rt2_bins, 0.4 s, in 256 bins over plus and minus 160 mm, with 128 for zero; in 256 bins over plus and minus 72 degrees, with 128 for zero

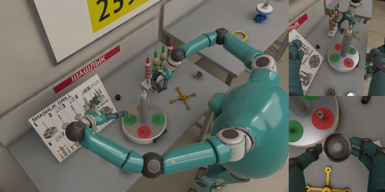R 517 -47 155, 27 42 -87, 84 -55 0, 50, tips 0 -34 145, 12 33 146, -12 33 147. L 545 334 407, 6 -88 -47, -100 -7 0, 126, tips 0 75 145, 12 -74 147, -12 -74 147. Base. Camera 91 804 1334, 31 -51 -80, -86 -51 0

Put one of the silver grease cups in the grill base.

0 138 193 118 128 128 154 183 128 128 128 128 128 128 128 128 128 128 128 128 128 128 128 0 128 128 128 128 128 128 128 128 128 128 128 128
